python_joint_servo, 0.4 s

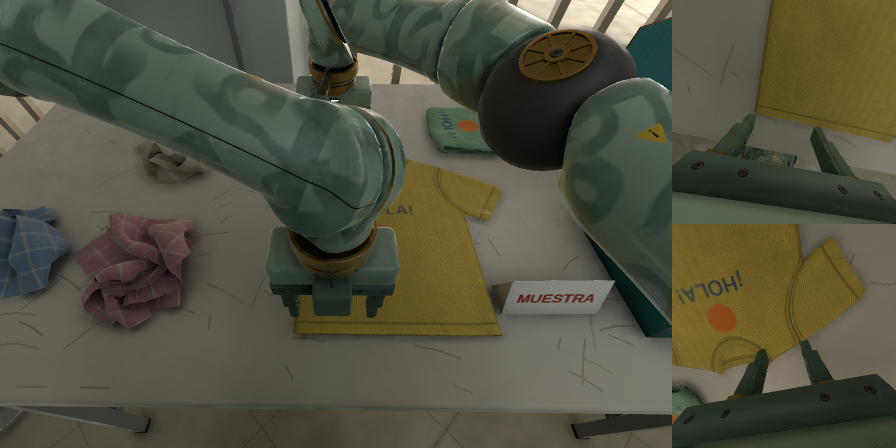R joints 113 -12 -118 29 -91 99 -173, 661 4 54, 0 0 -100, 0 100 0, 45. L joints 125 11 -103 122 127 -86 131, 362 3 67, -1 0 -100, -1 -100 0, 77. Torso joints 186. Base. Head 0 52. Camera 212 0 411, 62 0 -79, 0 -100 0
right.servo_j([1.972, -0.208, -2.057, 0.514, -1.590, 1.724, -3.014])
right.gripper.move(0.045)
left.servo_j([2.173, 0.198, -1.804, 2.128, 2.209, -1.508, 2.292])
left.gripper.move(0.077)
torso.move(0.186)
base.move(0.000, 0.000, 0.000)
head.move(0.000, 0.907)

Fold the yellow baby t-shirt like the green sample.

right.servo_j([1.947, -0.210, -2.061, 0.492, -1.593, 1.709, -3.023])
left.servo_j([2.110, 0.164, -1.857, 2.114, 2.099, -1.469, 2.316])
left.gripper.move(0.041)
